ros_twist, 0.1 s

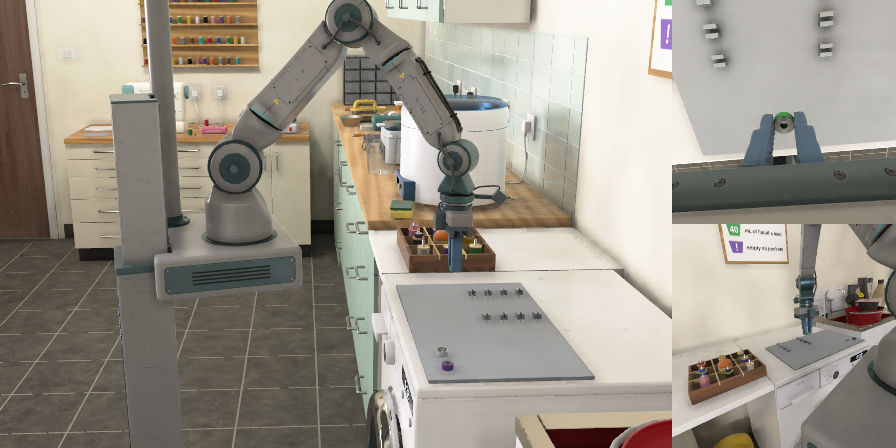R 473 -221 108, 0 -1 -100, -25 -97 1, 19. Base. Camera -199 -1643 624, 27 93 -27, 96 -28 0

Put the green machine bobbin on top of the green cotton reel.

twist: {linear: {x: 0.128, y: 0.189, z: -0.005}, angular: {x: 0.00, y: 0.00, z: 0.00}}
gripper: {position: 0.000}
cmd_vel: {linear: {x: 0.000, y: 0.000}, angular: {z: 0.00}}
